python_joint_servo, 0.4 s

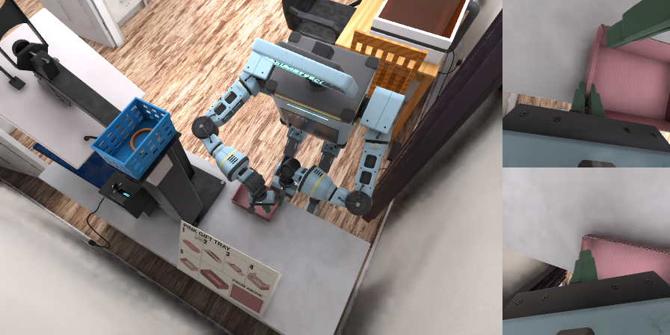R joints 92 25 -93 99 -107 62 56, 457 -11 839, 6 33 -94, 34 -89 -29, 0. L joints 74 16 -95 113 -156 93 97, 384 7 791, 46 -1 -89, 0 -100 1, 6. Torso joints 455. Base. Camera 882 226 2178, -38 -27 -88, -49 87 -6
right.servo_j([1.602, 0.438, -1.628, 1.727, -1.868, 1.088, 0.975])
right.gripper.move(0.000)
left.servo_j([1.284, 0.287, -1.653, 1.970, -2.725, 1.627, 1.692])
left.gripper.move(0.006)
torso.move(0.455)
base.move(0.000, 0.000, 0.000)

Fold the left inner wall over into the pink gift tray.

right.servo_j([1.573, 0.385, -1.642, 1.670, -1.901, 1.066, 0.982])
left.servo_j([1.304, 0.287, -1.684, 1.967, -2.717, 1.612, 1.717])
left.gripper.move(0.007)
